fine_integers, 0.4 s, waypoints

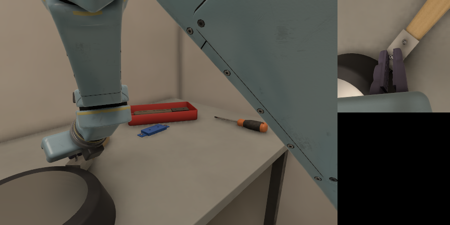R 613 97 54, 72 1 -70, 1 -100 0, 8. Camera 140 272 293, 68 -67 -31, -70 -71 -1
61277,9721,5421,-28835,-172,-12214,760

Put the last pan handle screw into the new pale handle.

61202,9800,4763,-28841,-175,-12213,0
